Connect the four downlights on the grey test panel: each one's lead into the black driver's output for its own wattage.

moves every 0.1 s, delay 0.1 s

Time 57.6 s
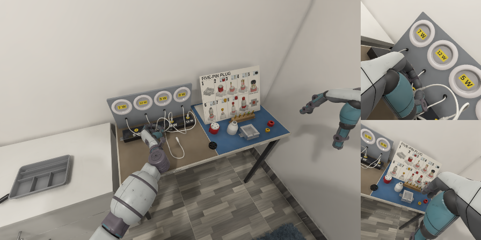C546 R611593333500600500491500600119t521486652i530630654m506630655e638456231 L466670403531524592595500468000t524455633i527430635m509444578e426657244 E495546

L490499518
L491502517
L493506513
L495511509
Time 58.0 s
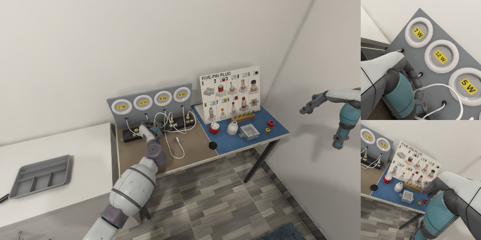C546 R611593333500600500491500600119t521486652i530630654m506630655e638456231 L462670410531524592595500468000t524455633i527430635m509444578e426656249 E495546

L497508505
L499503502
hold
hold
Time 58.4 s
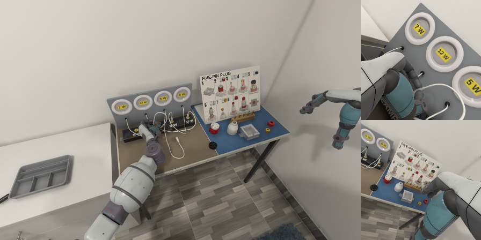C546 R611593333500600500491500600119t521486652i530630654m506630655e638456231 L461673412531524592595500468000t524455633i527430635m509444578e426655250 E495546

hold
L500501501
L499502503
L499503503
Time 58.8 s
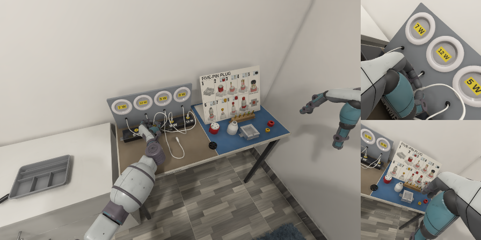C546 R611593333500600500491500600119t521486652i530630654m506630655e638456231 L461673412531524592595500468000t524455633i527430635m509444578e426655250 E495546

L499503503
L499504502
L499504503
L499504503
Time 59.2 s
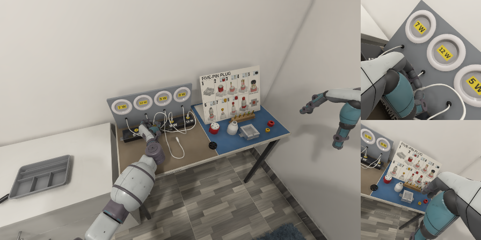C546 R611593333500600500491500600119t521486652i530630654m506630655e638456231 L461674414531524592595500468000t524455633i527430635m509444578e427655251 E495546

L500500500
hold
hold
hold
